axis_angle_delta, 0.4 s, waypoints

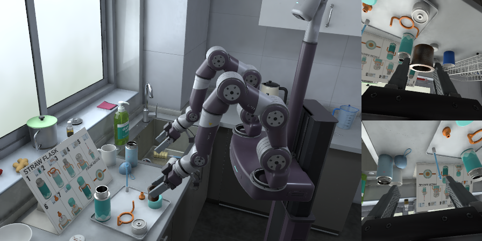R 467 -192 234, 67 0 -75, 1 100 0, 94. L 469 150 236, 69 -7 -72, 9 100 0, 48. Base. Camera 443 1156 995, -5 -90 -42, -100 2 6

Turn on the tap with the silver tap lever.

right position: 0.0 0.3 0.0
left position: 0.0 0.2 0.0; rotation: -1.00 -0.09 0.00 0.1; gripper: 3.8
base: 0.0 -1.8 -0.6
